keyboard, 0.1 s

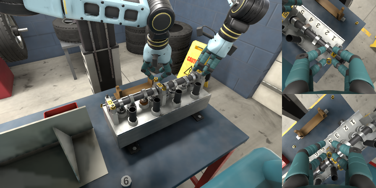R 56 315 468, 6 96 28, 98 0 -21, 13, tips 19 -15 130, 19 14 130, -19 15 130, -19 -14 130. L 224 315 499, -31 94 13, 39 0 92, 14, tips 19 15 131, 19 -15 130, -19 -14 131, -19 14 131. Base. Camera 509, 0 66 75, 100 0 0

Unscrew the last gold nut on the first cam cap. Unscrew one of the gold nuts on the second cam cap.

R> r1 z7 L> d1 r1 z8
